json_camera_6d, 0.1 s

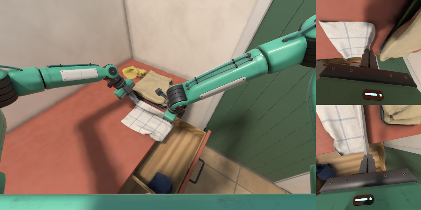R 69 60 634, -1 42 91, 54 -76 35, 2. L -127 -26 733, 54 63 56, 53 -77 35, 2. Base. Head 0 48. Camera 1443, 0 -67 -75
{"right": {"position": [0.069, 0.060, 0.634], "rotation": [-0.840, -0.496, 0.219, 0.542, -0.762, 0.354], "gripper": 0.002}, "left": {"position": [-0.127, -0.026, 0.733], "rotation": [-0.654, -0.109, 0.749, 0.534, -0.767, 0.355], "gripper": 0.002}, "base": [0.000, 0.000, 0.000], "head": [-0.002, 0.839]}

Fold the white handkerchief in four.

{"right": {"position": [0.059, 0.076, 0.631], "rotation": [-0.848, -0.485, 0.213, 0.529, -0.802, 0.277], "gripper": 0.000}, "left": {"position": [-0.135, -0.013, 0.731], "rotation": [-0.632, -0.149, 0.760, 0.522, -0.807, 0.276], "gripper": 0.000}, "base": [0.000, 0.000, 0.000], "head": [-0.003, 0.839]}
